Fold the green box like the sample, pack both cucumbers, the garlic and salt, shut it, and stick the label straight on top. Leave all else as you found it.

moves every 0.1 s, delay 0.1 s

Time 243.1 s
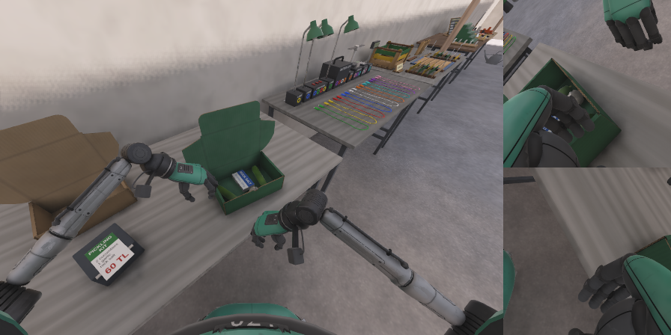C546 R514634299513598489406516531031t515524624i521569625m504570625r488570622l473573610e594595246 L461616329504600499403503474041t515481625i521426625m504425625r488425621l472424609e401586254 E500543

B534448565
B531453559
B525462549
B517473534
B508487518
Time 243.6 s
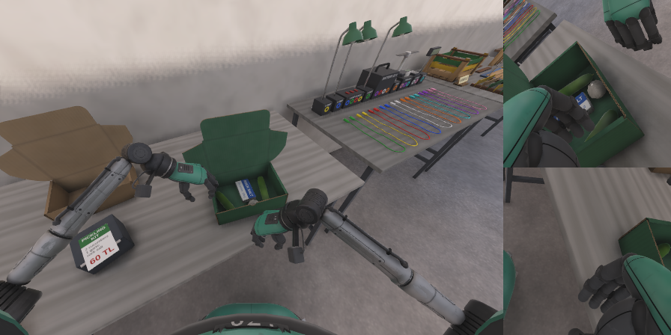C546 R513634298513598488406516531031t515524624i521569625m504570625r488570622l473573610e593595245 L461616329503600499403503474041t515481625i521426625m504425625r488425621l472424609e399586252 E500543

hold
hold
hold
hold
hold
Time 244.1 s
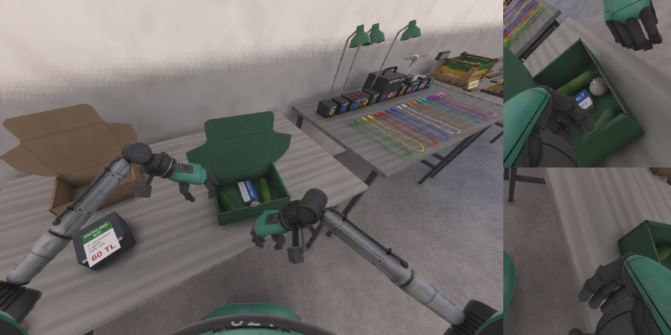C546 R514634299513598488406516531031t515524624i521569625m504570625r488570622l473573610e595595246 L461616329504600499403503474041t515481625i521426625m504425625r488425621l472424609e401586253 E500543

hold
hold
hold
hold
hold
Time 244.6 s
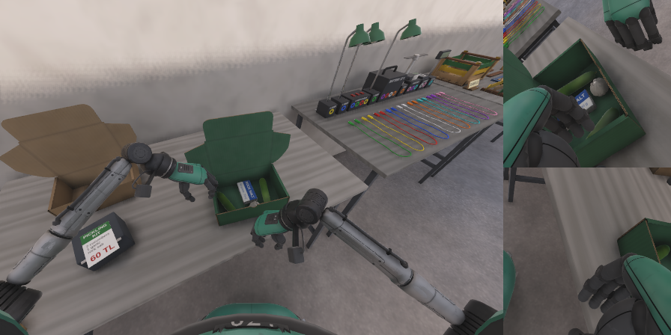C546 R514634299513598488406516531031t515524624i521569625m504570625r488570622l473573610e594595246 L461616329504600499403503474041t515481625i521426625m504425625r488425621l472424609e401586253 E500543

R497483515501504502500 Lt500504499i500495500m500496500r500496500l500495500
R494466529503507504500 Lt500510499i500490500m500490500r500490500l501491500
R492456537504510505500 Li500489500m500490500r500490500l501490500
R492457535503511505500 Lt500507500i500493500
R493456534504511505500
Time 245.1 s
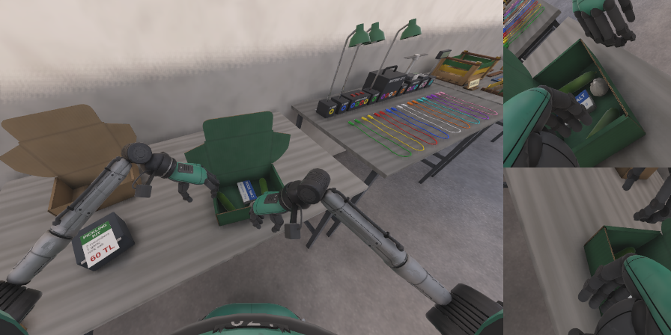C546 R510619311506599491410509543031t515524624i521569625m504570625r488570622l473573610e590594254 L461616329504600499403503474061t515491624i521415625m504415625r488415621l473413609e401586253 E500543

R494456533504511505500 Ll500499500
R494455532505511504500
R493455531505512505500
R493454529506512505500
R493454528506513505500
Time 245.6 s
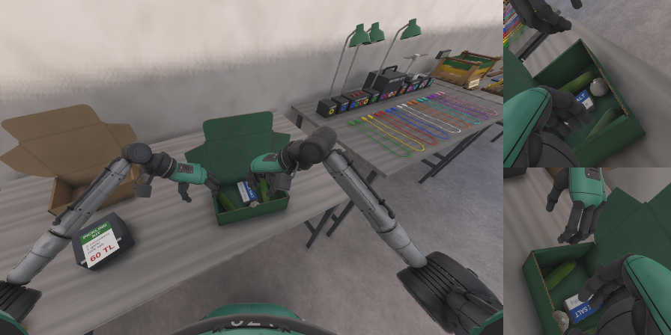C546 R507596328496600499420498560031t515524624i521569625m504570625r488570622l473573610e583591266 L461616329503600499403503474063t515492624i521414625m504415625r488414621l473412609e401586253 E500543

R493453528506513504500
R493453528506513504500
R493453529506513504500
R492455530506514504500
R491460534505516503500
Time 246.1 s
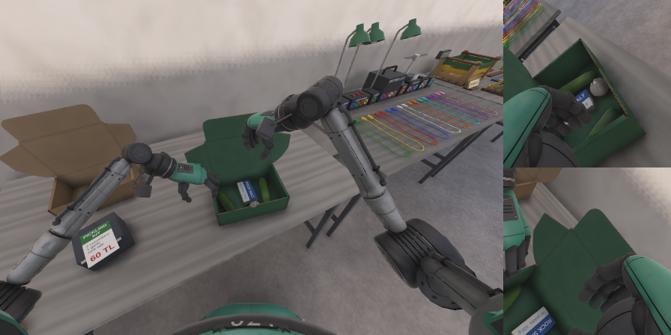C546 R503572343490599510437486576031t515524624i521569625m504570625r488570622l473573610e574583280 L461616329503600499403503474063t515492624i521414625m504415625r488414621l473412609e401586253 E500543

R489466537503518501500e479473528
R488475541501518500500e484467529
R487483543499519499500e490460528
R488490545498519499500e491457526
R490492543498518499500e485461520
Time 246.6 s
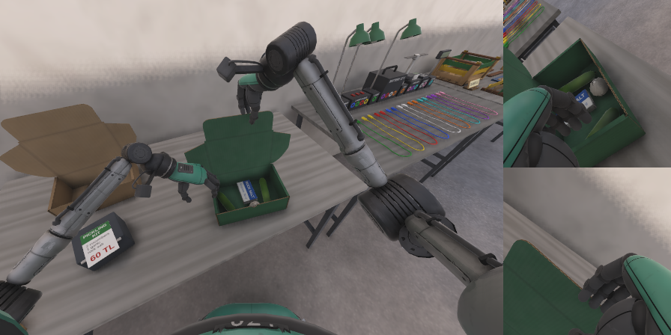C546 R497560363495599513463486592031t515524624i521569625m504570625r488570622l473573610e566565294 L461616329503600499403503474063t515492624i521414625m504415625r488414621l473412609e401586253 E500543

R494496528499512499500e487477511
hold
hold
hold
hold
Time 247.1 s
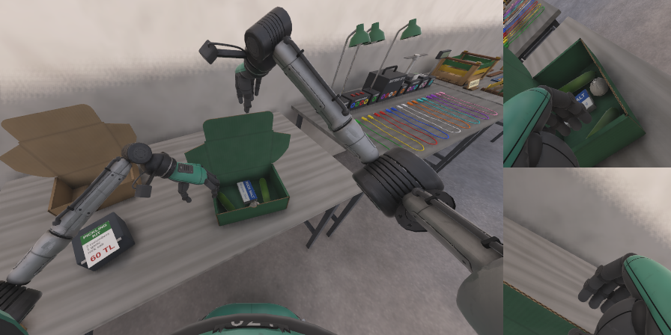C546 R495559370497599512473487595031t515524624i521569625m504570625r488570622l473573610e562559298 L461616329504600499403503474063t515492624i521414625m504415625r488414621l473412609e401586253 E500543

R499514500t500505500i500495500m500494500r500494500l500495500 L498513499500499500500
R499527500t500510500i500489500m500489500r500489500l500490500 L497524499
R499536500t500511500i500488500m500488500r500488500l500489500 L497526498500499500500
R500534500t500508501i500495500m500494500r500495500l500494499 L499518499
R500535499t500502501i500497500m500497500r500497500l500495499 L500513500
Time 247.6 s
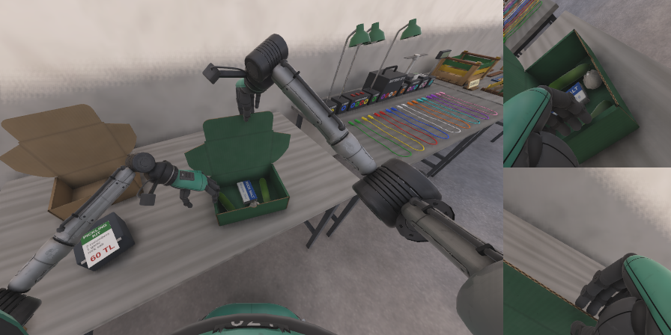C546 R495572370497599512473487595009t515534624i521558625m504558626r488559622l473562609e564566294 L460625328504600499404503473063t515492624i521414625m504415625r488414621l473412609e401587250 E500543

R501533499t500499500 L500511500
R500525500t500505498i499495499m500497499l500498500 L499511499
R500516501501500501500t500502500i500499500m500499500 Lm500498502
R500508500507500502500
R501504499514500504500m500501500
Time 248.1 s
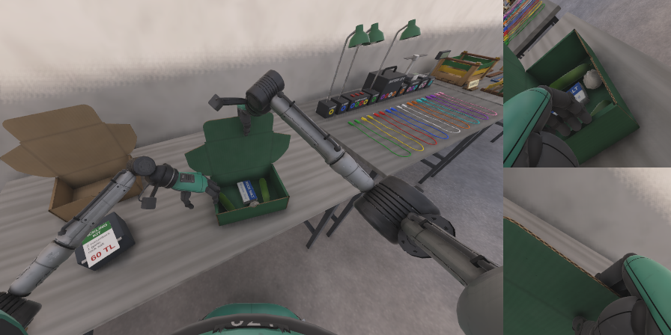C546 R495583370495599516473483595005t515537625i521556625m504557626r488558622l473559609e567572291 L461625329506600501404506473062t515492624i521414625m504415624r488414621l473412609e401588250 E500543

R501501497519500505500 Li500500501m499498503
R501501496520500505500
R501502496520500505500 Lm499497503
R501503496520500506500t500501499
R501504496520500506500t500502499e516518477
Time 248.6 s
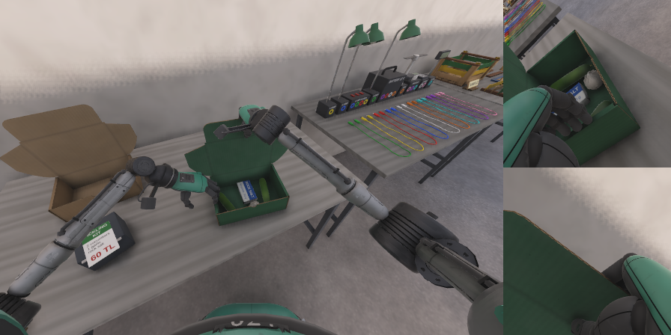C546 R495582369487587548477450583008t515534625i521557626m504557625r488558622l473560609e575582281 L460625329506600501404506473062t515492624i521415626m504416625r488414621l473412609e401588250 E500543

R501505497521500506500t500504499 Lm499496503
R500505500521500506500
R499506504521500506500t501506499 Li500499500m500495503
R498507509521500506500t501507498
R497508512521501506500t501508498 Lm500494503
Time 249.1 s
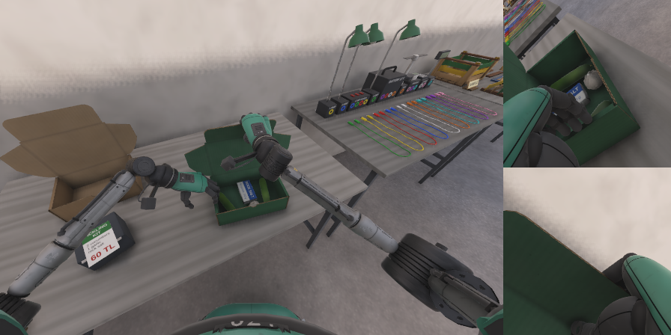C546 R495583370478563575482422560009t514533625i521557626m504557625r488558622l472560609e578591270 L460625329506600502404506473062t515492624i521414626m504416625r488414621l473412609e401588250 E500543

R497509514521501507500l500498501e476521478
R497511515521501506500t501508498e477515486
R497513515521501506500e485504499 Lm499493503
R497514515520501507500t501508498e490495512
R496513515521500507500t501506498 L499511500
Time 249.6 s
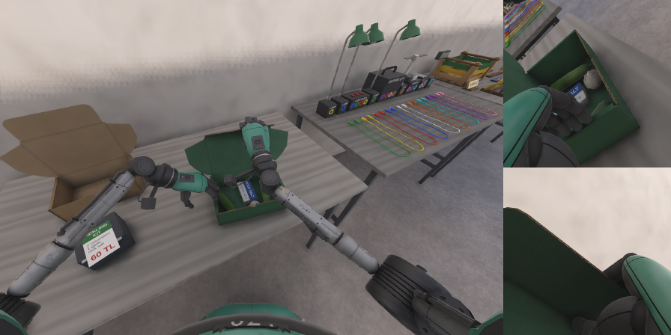C546 R494586376475531592491405530004t515538624i521557626m504557625r488558622l472560610e570596266 L460625329506600502404506473062t515492624i521414626m504415625r488414621l473412609e401588250 E500543

R496513516521500507500
R496513517521500507500l501499499 Lm499493503
R496512516520499507500t500502500
R498508510513499505500t500501500l501499499 Lm499492503
R500502502t500499500l501498499
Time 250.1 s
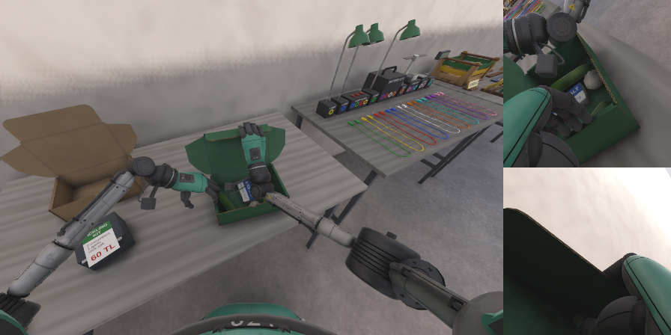C546 R492590381473498596500400497002t515540624i521557626m504557625r488558622l472560609e560589277 L460625329506600502404506473062t515492624i521414626m504415625r488414621l473412609e401588250 E500543

R505495488496500500500 Lm499492503
R508489476490501498500t500499500 Lm499491503
R511488466486501497500t500498501
R511490462485500496500t500498501l501499500
R508493472489500497500t500498501
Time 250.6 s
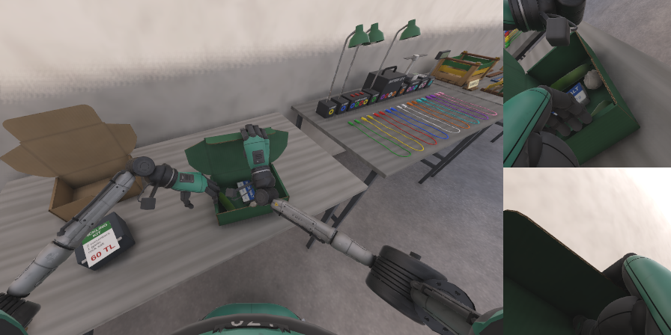C546 R495586368473515595496401514004t515538624i521557626m504557625r488558622l472559609e574596264 L460625329506600502404506473062t515492624i521414626m504415625r488414621l473412609e401588250 E500543

R504497489495500499500 Lm499490503
R501499501
hold
hold
hold
Rl500501500
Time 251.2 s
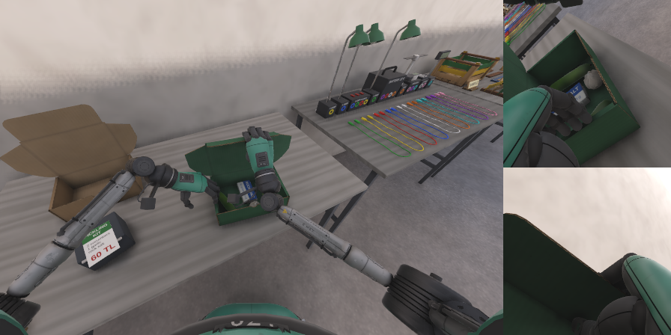C546 R496585365474519595494402518006t515536625i521557626m504557625r488558622l473559609e577597261 L460625329506600502404506473063t515492624i521414626m504415625r488414621l473412609e401588250 E500543

R500502503 Lm499490503
R501502504
R501502504
Rl499500500
Lm498489503
hold
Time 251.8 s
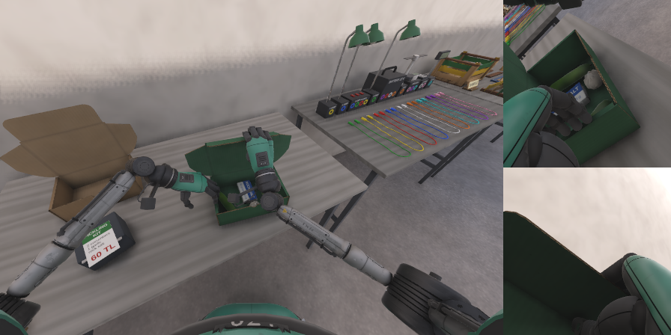C546 R497585365474519595494402518006t515536625i521557626m504557625r488558622l473560609e577597261 L460625329506600502404506473063t515492624i521414626m504415625r488414621l473412609e401588250 E500543

R500501502498500500500t500498500i500502500m500502500r500502500l499502500
R500498501492500498500t500492500i500508500m500508500r500508500l499506500
R501493500485500496500t500487500i500513500m500513500r500509499l499513500
R501489498482500495500t500487500i500513500m500513500r500513500l499515500
R502486496481500495500m500508500l501509500
R503484491481500495500
